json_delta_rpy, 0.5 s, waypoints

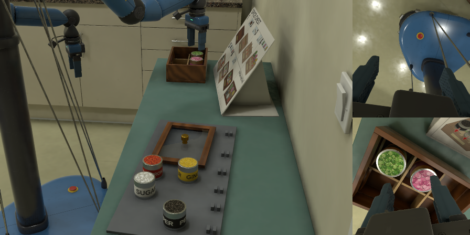R 614 -36 959, 1 0 -100, 22 -98 0, 57. L 165 216 827, 0 0 -100, 0 -100 0, 94. Base. Camera -162 -1616 1542, 35 81 -46, 92 -40 1

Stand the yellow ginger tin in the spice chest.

{"right": {"position": {"x": -91.0, "y": -180.0, "z": 2.8}, "rotation": {"roll": 1.1, "pitch": -3.0, "yaw": -18.4}, "grip": 0.72}, "left": {"position": {"x": -0.3, "y": -0.6, "z": 0.3}, "rotation": {"roll": 0.1, "pitch": 0.0, "yaw": 0.0}}, "base": {"forward": 0.0, "left": -0.1, "turn_left": 0.0}}
